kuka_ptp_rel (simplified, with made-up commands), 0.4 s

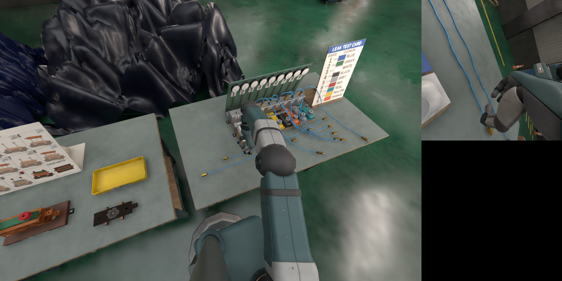R joints -69 69 50 99 142, 244 511 852, -39 1 -92, 16 -98 -8, 10, tips 18 29 106, 18 64 108, 6 43 74. Torso joints 630. Base. Head 70 60. Camera -37 236 1565, 17 47 -87, 94 -34 0

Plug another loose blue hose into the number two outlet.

PTP_REL {A1 -0.11, A2 -0.16, A3 0.26, A4 -0.12, A5 0.13}
SET_base({forward -35.2, left 0.0, turn_left -0.10})
